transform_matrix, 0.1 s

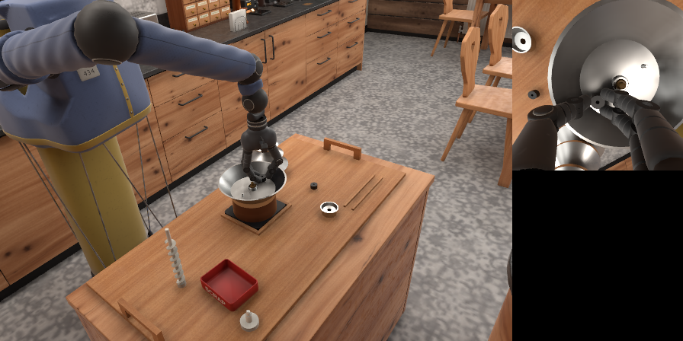R 708 79 133, 1 0 -100, -76 -65 -1, 13, tips 0 -22 176, 15 14 178, -15 14 178. Base. Camera 1296 -820 863, -47 69 -55, 85 52 -8
matrix: 0.651 -0.759 0.009 0.708 -0.759 -0.651 0.001 0.079 0.005 -0.007 -1.000 0.133; gripper: 0.013; thumb: 0.000 -0.022 0.176; index: 0.015 0.014 0.178; middle: -0.015 0.014 0.178
base: 0.000 0.000 0.000

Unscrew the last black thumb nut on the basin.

matrix: 0.904 -0.428 0.011 0.708 -0.428 -0.904 -0.002 0.078 0.011 -0.002 -1.000 0.134; gripper: 0.000; thumb: 0.000 -0.014 0.174; index: 0.015 0.008 0.175; middle: -0.015 0.008 0.175
